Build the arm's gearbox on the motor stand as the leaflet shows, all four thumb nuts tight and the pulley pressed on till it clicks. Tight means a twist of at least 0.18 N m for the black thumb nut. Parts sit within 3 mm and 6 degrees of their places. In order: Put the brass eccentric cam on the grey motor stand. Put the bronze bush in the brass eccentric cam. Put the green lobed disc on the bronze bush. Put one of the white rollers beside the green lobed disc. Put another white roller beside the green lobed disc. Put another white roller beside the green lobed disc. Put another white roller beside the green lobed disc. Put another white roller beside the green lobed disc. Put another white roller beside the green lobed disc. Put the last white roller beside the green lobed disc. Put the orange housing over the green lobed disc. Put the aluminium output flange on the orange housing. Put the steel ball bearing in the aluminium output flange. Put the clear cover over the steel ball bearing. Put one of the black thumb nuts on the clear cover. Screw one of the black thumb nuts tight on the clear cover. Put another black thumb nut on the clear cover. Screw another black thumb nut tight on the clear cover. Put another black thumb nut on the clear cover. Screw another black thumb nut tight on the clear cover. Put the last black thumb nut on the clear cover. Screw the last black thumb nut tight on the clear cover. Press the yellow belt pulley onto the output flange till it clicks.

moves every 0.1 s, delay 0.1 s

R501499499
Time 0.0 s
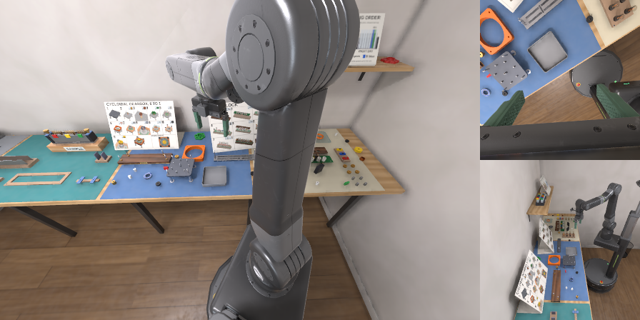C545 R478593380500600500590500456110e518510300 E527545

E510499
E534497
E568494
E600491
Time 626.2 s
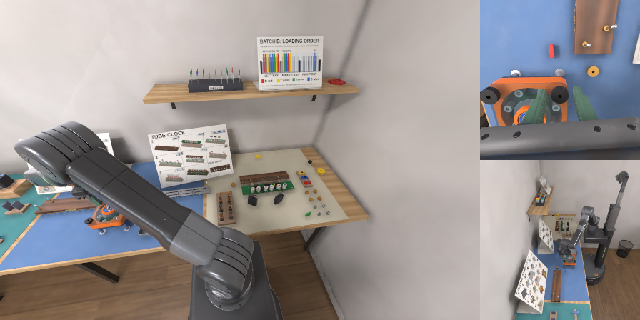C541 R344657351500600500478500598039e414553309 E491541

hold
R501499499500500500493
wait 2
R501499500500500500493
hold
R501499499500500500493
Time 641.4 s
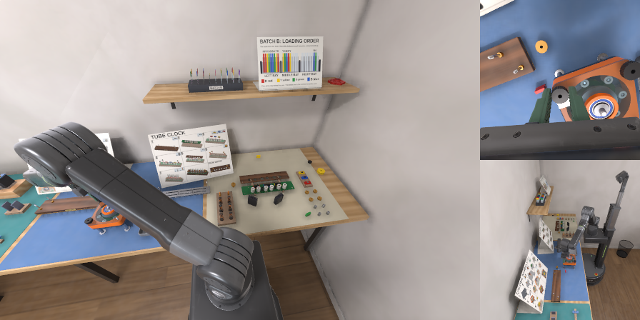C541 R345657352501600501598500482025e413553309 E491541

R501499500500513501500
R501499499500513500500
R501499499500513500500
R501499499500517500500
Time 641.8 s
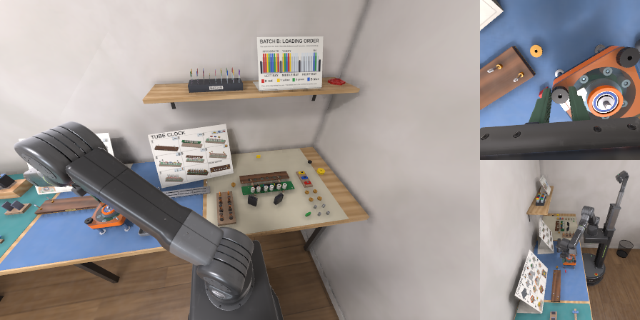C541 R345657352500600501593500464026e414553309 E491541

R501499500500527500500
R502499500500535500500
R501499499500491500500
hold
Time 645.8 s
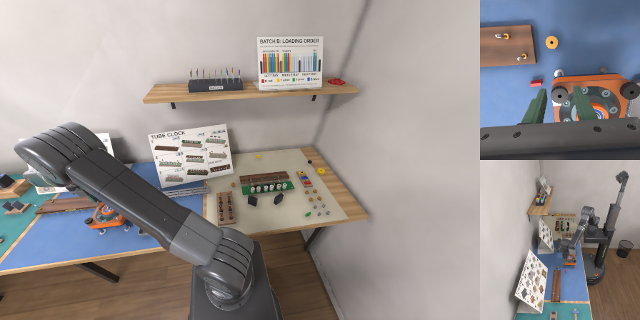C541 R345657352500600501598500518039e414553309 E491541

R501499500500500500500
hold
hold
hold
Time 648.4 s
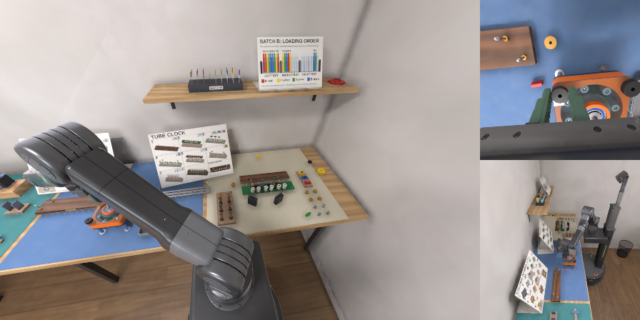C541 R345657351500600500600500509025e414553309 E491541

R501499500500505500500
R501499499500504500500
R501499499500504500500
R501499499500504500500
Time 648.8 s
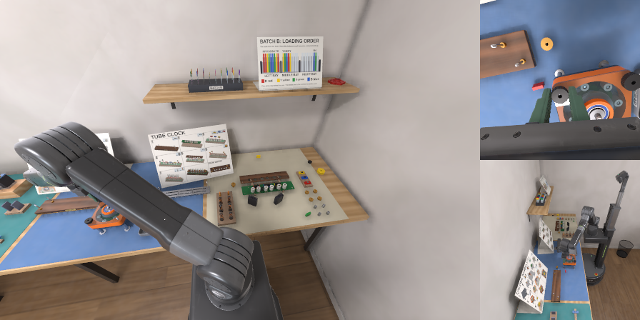C541 R345657352500600500600500502025e414553309 E491541

R501499499500504500500
R501499500501504500500
R501499500501504500500
R501499500500505500500
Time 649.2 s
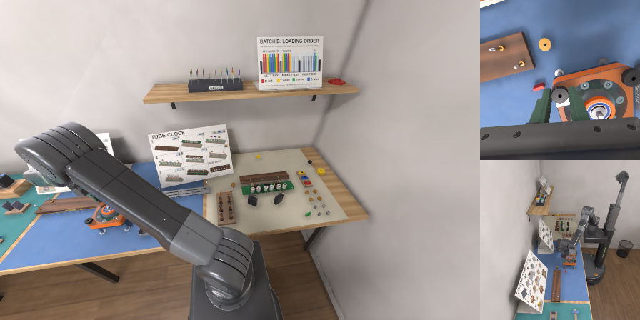C541 R345657352500600501600500496025e414553309 E491541

R501499499500507500500
R501499499500510500500
R501499499500511501500
R501499500500511501500
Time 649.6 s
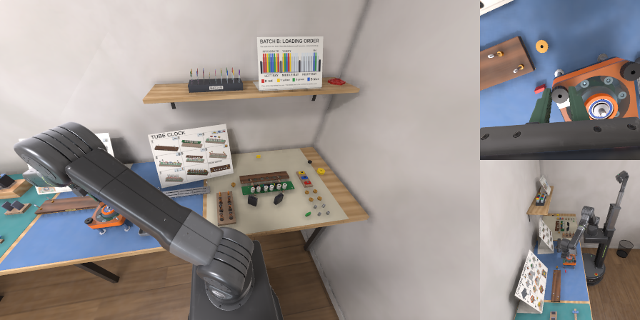C541 R345657351500600500599500484025e414553309 E491541

R501499500500511500500
R501499500500510500500
R501499499500508500500
R501499499500499500500
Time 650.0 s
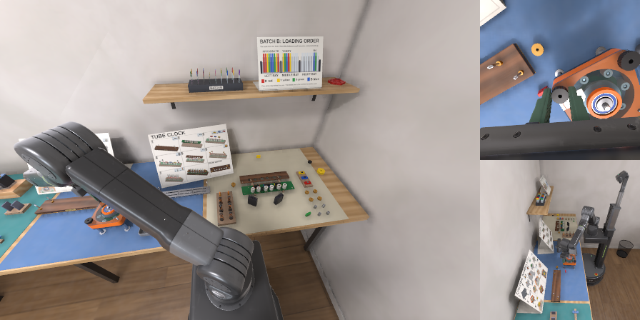C541 R345657352500600500596500472025e414553309 E491541

hold
hold
hold
hold
R501499500500499500514
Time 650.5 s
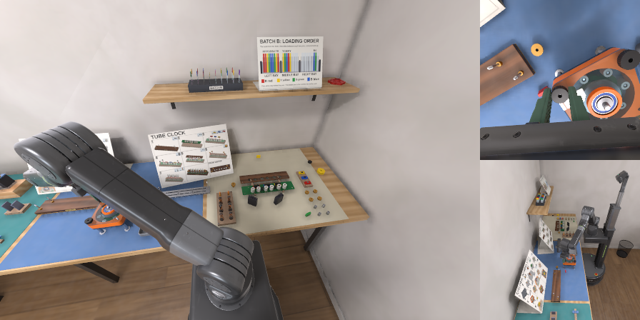C541 R345657351500600500596500472024e414553309 E491541

hold
hold
hold
hold
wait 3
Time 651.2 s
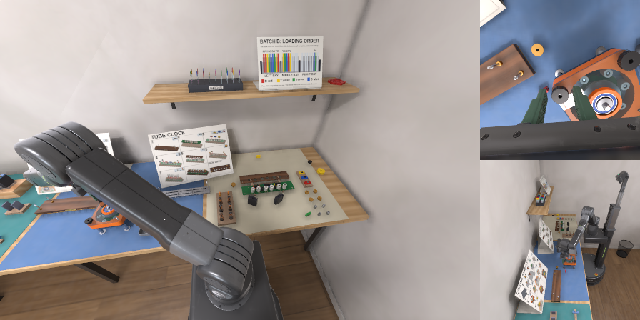C541 R345657352500600500596500473038e414553309 E491541

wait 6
R501492499500500500505
R501484500
R505476500500500501500
R512473501500501501500
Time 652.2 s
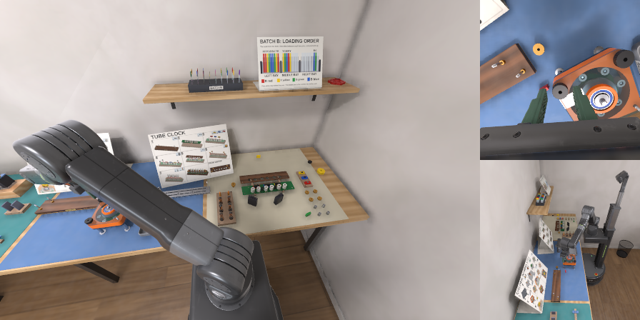C541 R346655360500600500596500472043e416554316 E491541

R527478504500502500497
R542487507500503500500
R549493509500503500500
R550495509500503500500
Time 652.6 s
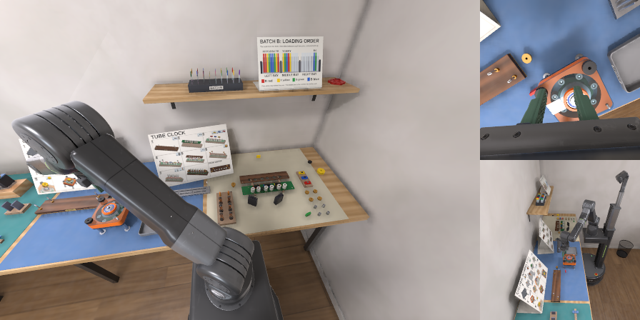C541 R362649363499600500595501468040e427543317 E491541

R549497507500503500500
R550498506500504500500
R551499507500504500500
R550498508500503499500
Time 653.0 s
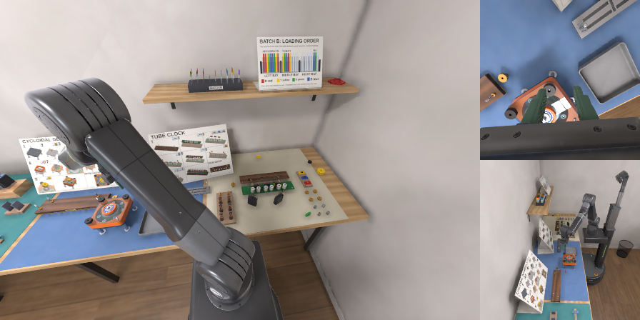C541 R380644358499600500594501465040e436532309 E491541

R550498508500503499500
R550498507500503500500
R551498508500503500500
R551498508500504499500
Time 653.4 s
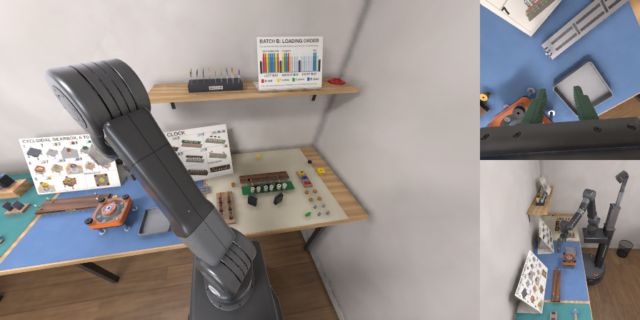C541 R404644362499600500592501460040e451524310 E491541

R551499508500504499500
R551499507501503500500
R551498507501504500500
R551498508500504499500
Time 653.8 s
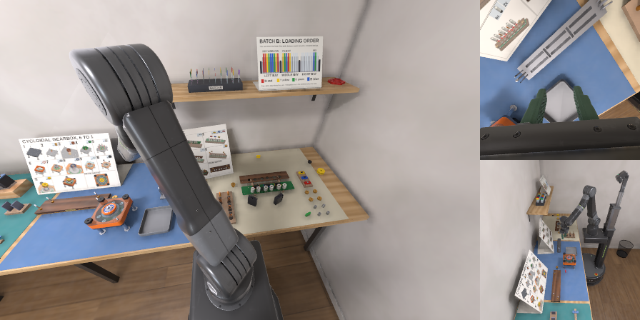C541 R427644365499600501589501455040e462519310 E491541

R551499510500504499500
R550500511500505500500
R550500510500505500500
R550500509500505499500
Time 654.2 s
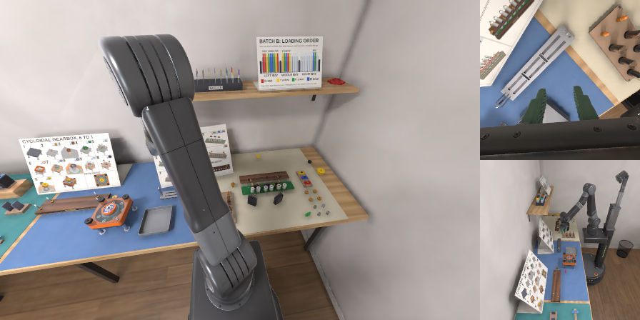C541 R448644370499600500586501448040e472517311 E491541

R549499510500505499500
R549499512500505499500
R549499512501505499500
R549500512501505499500
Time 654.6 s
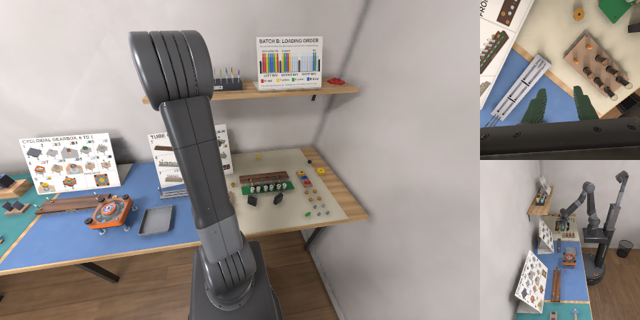C541 R470644375499600500581501442040e480516313 E491541

R549500510500505500500
R549500509500505500500
R549500510500505499500
R550501511500505499500
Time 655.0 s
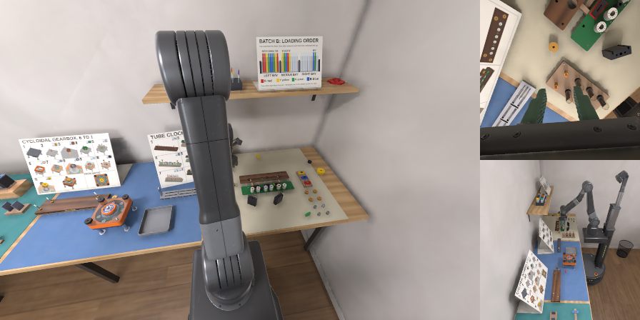C541 R491644379499600500577501436040e487517317 E491541

R550502512500505499500
R550502511500505499500
R549502512500505499500
R549503513501505499500
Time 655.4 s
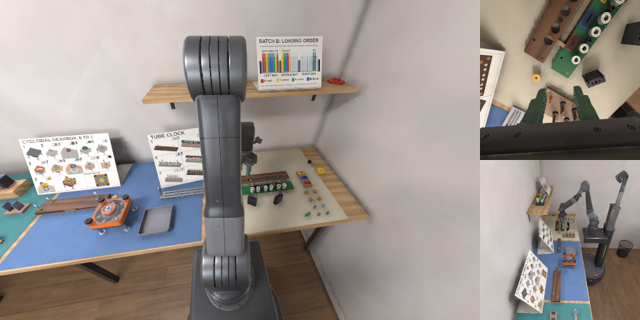C541 R513645384499600500572501430040e495519323 E491541

R547505517501506499500
R545506522500507499500
R542508526500507499500
R540509528500507499500
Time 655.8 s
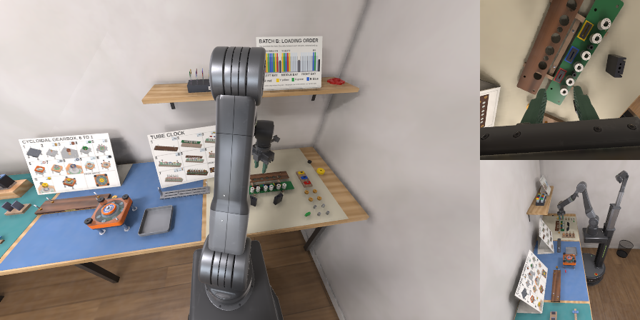C541 R533648394499600500564501423040e504525333 E491541

R538509529500507500500
R538509529500508500500
R538509529501508499500
R538510528501507499500
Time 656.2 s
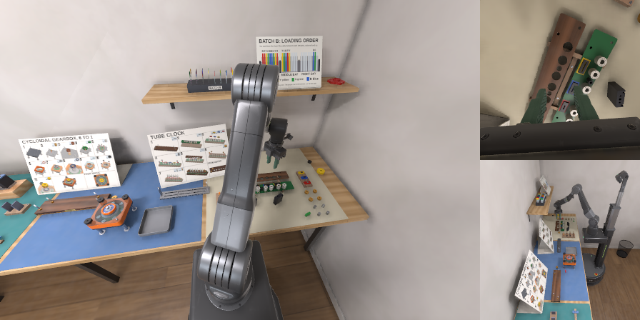C541 R550652407499600500555500416040e514534345 E491541

R537510528501507500500
R537510528500508500500
R538510529500508499500
R538510530501507499500
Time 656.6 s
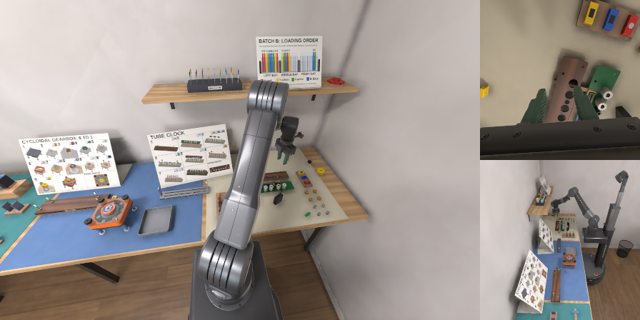C541 R567657420499600500545500411040e524547356 E491541

R538510530501507500500
R536510529501507500500
R532508525500507499500
R527506519500505499500
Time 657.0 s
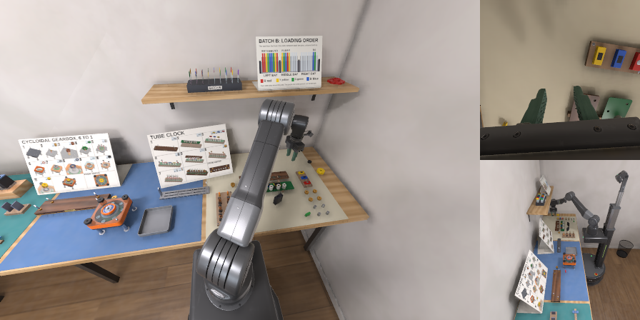C541 R583662433499600500535500406040e533564364 E491541

R520505513501504499500
R514503509501503500500
R506501505
hold
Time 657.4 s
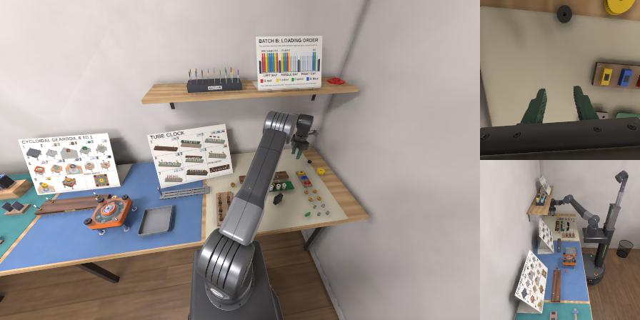C541 R590663437499600500531500405040e537573367 E491541

R499499499
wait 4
R498498498
R497498498
hold
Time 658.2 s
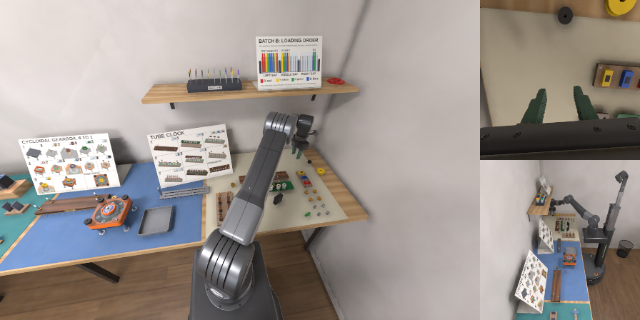C541 R589663437500600501531501405040e537572367 E491541

hold
hold
B500497500
B500485500
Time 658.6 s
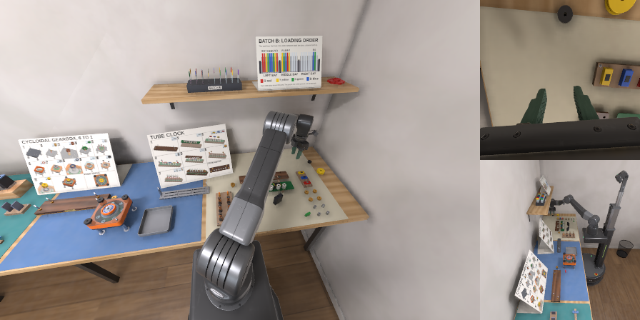C541 R589663437500600501531501405040e537572367 E491541

B501469500
B501457500
B501453500
R500499499 B501456501
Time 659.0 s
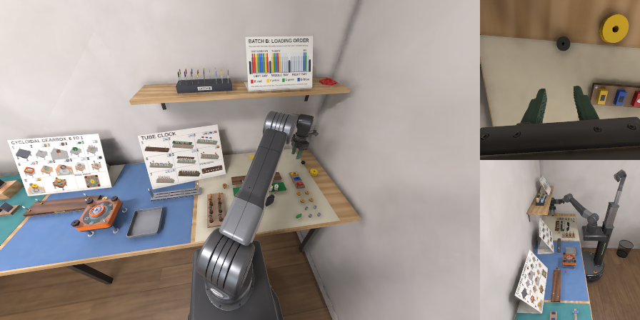C541 R594661442499600500529501404040e540569373 E491541

B501467501
B501483500
hold
hold
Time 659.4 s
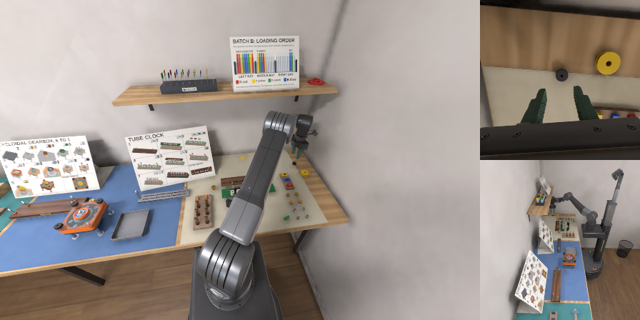C541 R584662442499600501530501405040e530571373 E491541

hold
hold
hold
hold
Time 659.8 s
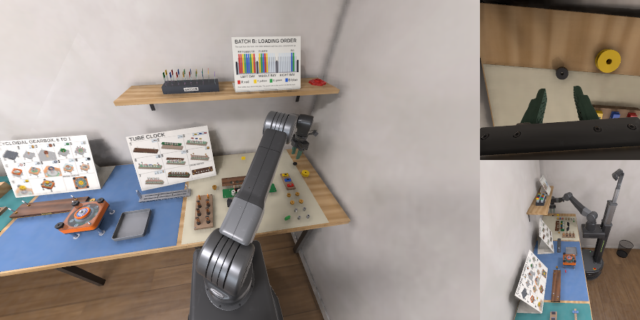C542 R588664443499600501531501405040e535572373 E491541

hold
R500501499
R502505498
R503508498
R504510499
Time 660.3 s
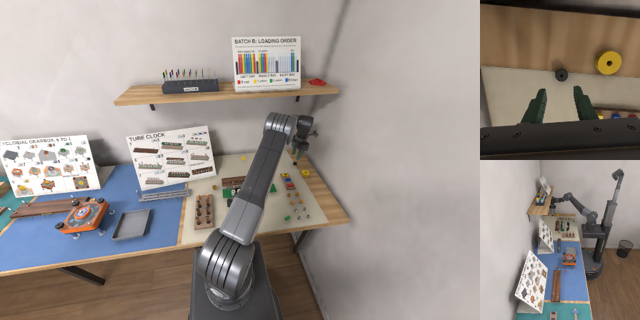C542 R589666442499600500531501405040e536574373 E491541

R504514499
R504518499
R503518499
R501517499
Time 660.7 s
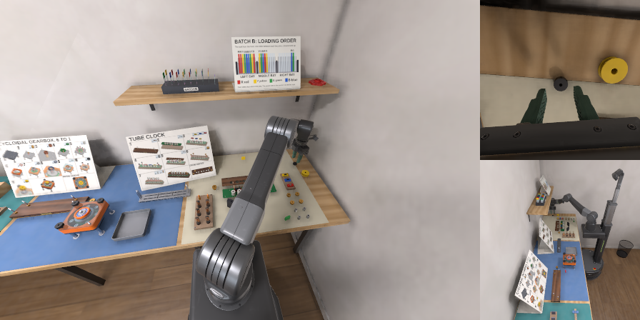C541 R588672442499600500530501405040e535578375 E491541

R500516499
R499513499
R499510498
R499507498
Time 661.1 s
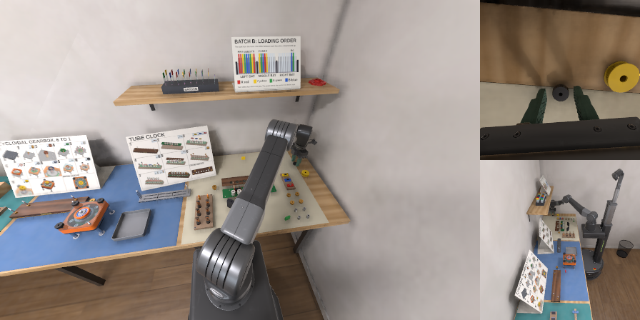C541 R588679442499600500530501405040e535581376 E491541

hold
hold
hold
hold
R499499499500500500460
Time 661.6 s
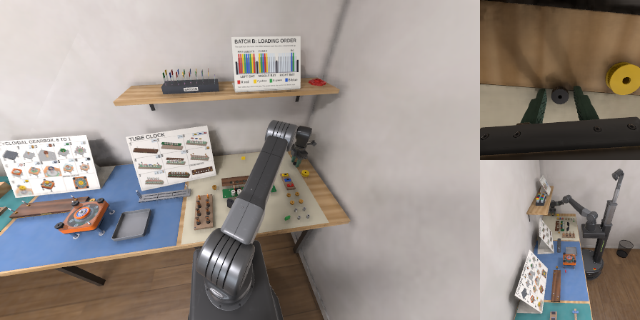C541 R588680442499600500530501405040e535582376 E491541

hold
hold
hold
hold
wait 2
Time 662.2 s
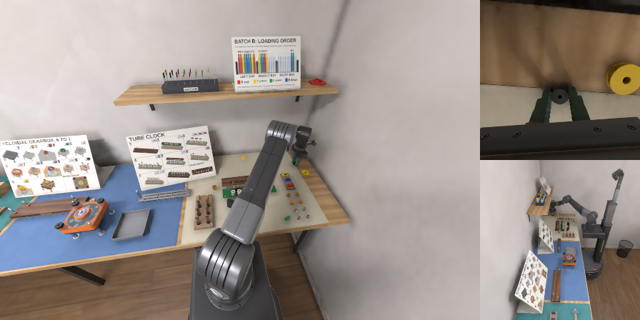C541 R588680442499600500530501405025e535582376 E491541

hold
R499492499
R499483499
R498474498
R496469496
